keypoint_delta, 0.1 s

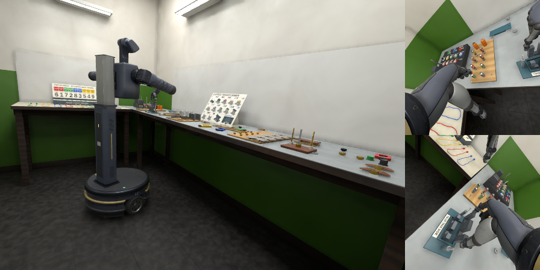R -543 74 2114, -1 100 2, -72 -3 69, 56, tips 16 -3 125, 16 91 126, 7 45 63, -10 42 56, -22 42 51. L -781 -1 2172, 0 100 0, -42 0 -91, 96, tips 15 12 123, 21 -106 124, 4 -106 125, -13 -107 122, -28 -104 102. Base. Camera 1025, 2 19 98, 100 -8 0

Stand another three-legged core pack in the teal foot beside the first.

R500501500489499511512500490t500515502i501485500m500499500r500500500l501500500 L500500500 B500500500
